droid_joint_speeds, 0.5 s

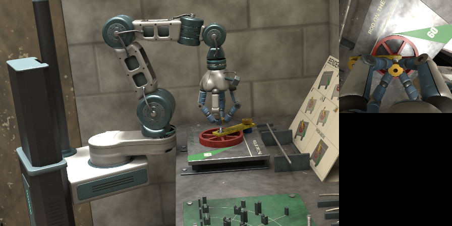R joints 31 2 -27 131 0 77 -173, 369 -192 124, 0 0 -100, -76 65 0, 25, tips 0 -21 155, 22 0 156, 0 22 156, -22 0 156. Torso joints 515. Base. Camera -379 -1489 572, 39 88 -27, 90 -43 -9

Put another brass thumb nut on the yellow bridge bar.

[0.04, -0.08, -0.01, 0.06, 0.00, -0.06, 0.24, 0.94, 0.000, 0.000, 0.000, 0.000, 0.000, 0.000, 0.000, 0.000, 0.000, 0.000, 0.000, 0.000, 0.002, 0.000, 0.000, 0.000]
